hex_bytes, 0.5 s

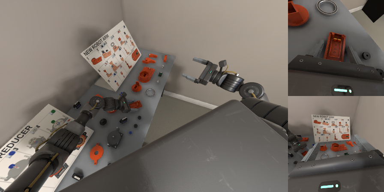R 259 396 473, -77 7 63, 58 -31 75, 110. L -74 697 400, 69 64 33, 44 0 -90, 74. Base. Camera 714, 0 82 57, 100 0 0

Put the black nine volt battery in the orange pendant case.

80080080080080080000095D91751F88181A797538800800800
